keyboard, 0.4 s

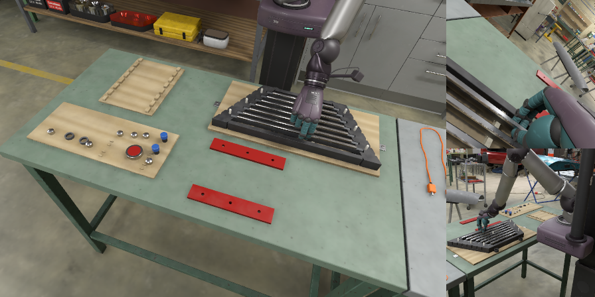R 267 616 572, -4 100 -6, -29 -7 -95, 2, tips 15 39 124, 23 56 126, 6 56 126, -10 42 56, -20 34 62. Base. Camera 1525, 3 77 63, 100 -4 0

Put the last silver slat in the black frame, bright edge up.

> z12 thumb -2 -25 5 index 2 17 3 middle 0 15 3 ring 0 -1 2 little -1 1 -2
